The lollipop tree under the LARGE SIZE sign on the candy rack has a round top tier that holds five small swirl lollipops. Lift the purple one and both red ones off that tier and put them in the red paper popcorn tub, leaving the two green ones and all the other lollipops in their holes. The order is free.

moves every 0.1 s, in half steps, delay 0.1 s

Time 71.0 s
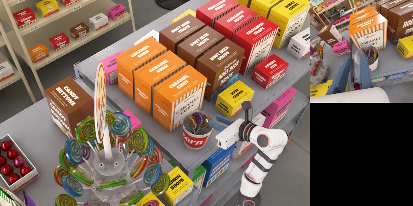C551 R562765447438540567575506566030e593807390

hold
hold
hold
hold
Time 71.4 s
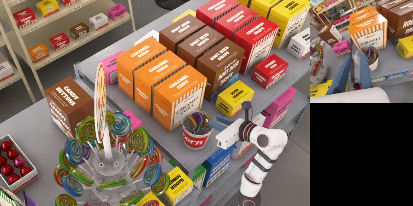C551 R562765447438540567575506566030e593807390

done
